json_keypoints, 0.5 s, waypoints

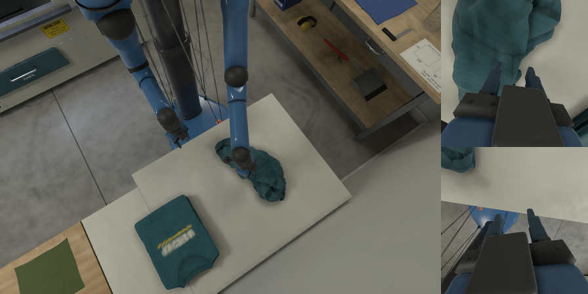R 322 -211 130, 16 6 -98, 33 -94 0, 50. L 623 -11 91, 26 17 -95, 53 -85 0, 50. Base. Camera 742 -258 1243, -25 16 -95, 53 85 0
{"right": {"points": [302.5, -217.5, 248.6, 310.6, -177.5, 130.4, 333.9, -243.6, 130.4]}, "left": {"points": [591.4, -31.5, 204.8, 641.1, -40.7, 90.5, 604.0, 18.2, 90.9]}, "base": [0.0, 0.0, 0.000]}

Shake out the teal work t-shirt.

{"right": {"points": [302.7, -217.5, 248.5, 310.7, -177.5, 130.3, 334.1, -243.6, 130.3]}, "left": {"points": [598.9, -23.7, 167.8, 648.7, -33.0, 53.6, 611.5, 25.8, 53.8]}, "base": [0.1, -0.2, 0.000]}
